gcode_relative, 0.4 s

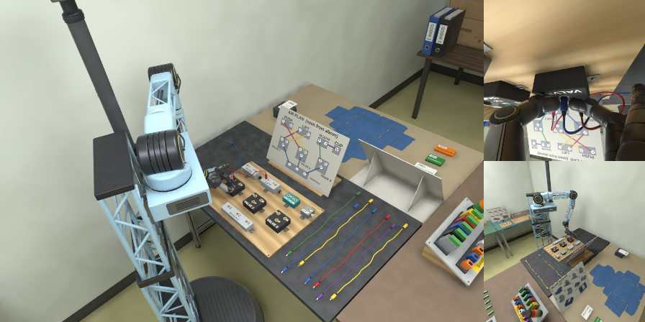R 343 384 55, 73 1 -68, 0 100 2, 13, tips 0 -19 157, 30 119 162, 0 17 160, -30 121 160. Camera 100 -960 1393, 17 74 -66, 94 -32 -11

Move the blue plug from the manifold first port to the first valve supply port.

G91 G1 X-2.8 Y1.3 Z14.3 A-0.4 B1.1 C0.0 S18.2
M100 (thumb) 0.0 0.3 0.6
M100 (index) 0.0 0.3 -1.1
M100 (middle) 0.0 -1.3 -0.3
M100 (ring) 0.0 -0.1 -1.0
